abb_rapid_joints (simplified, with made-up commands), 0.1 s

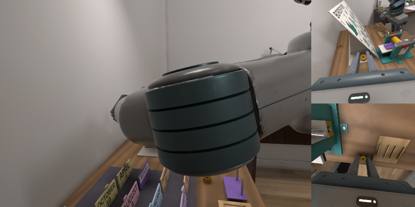R joints 85 32 -103 137 -89 81 -86, 328 -123 17, -25 -4 -97, 17 -99 0, 25. L joints 80 59 -93 109 -47 39 -64, 571 131 127, 7 -86 -50, -100 -7 0, 24. Torso joints 662. Camera 281 793 363, 39 -90 -17, -92 -39 -3
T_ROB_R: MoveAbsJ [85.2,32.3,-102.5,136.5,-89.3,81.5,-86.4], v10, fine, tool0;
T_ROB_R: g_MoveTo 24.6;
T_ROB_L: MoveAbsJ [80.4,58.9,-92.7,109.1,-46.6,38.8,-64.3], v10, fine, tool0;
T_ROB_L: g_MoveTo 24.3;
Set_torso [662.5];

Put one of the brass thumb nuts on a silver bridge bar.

T_ROB_R: MoveAbsJ [85.2,32.3,-102.5,136.5,-89.2,81.5,-86.5], v10, fine, tool0;
T_ROB_R: g_MoveTo 0.0;
T_ROB_L: MoveAbsJ [80.5,58.8,-90.0,113.2,-43.6,48.6,-69.4], v300, fine, tool0;
T_ROB_L: g_MoveTo 0.0;
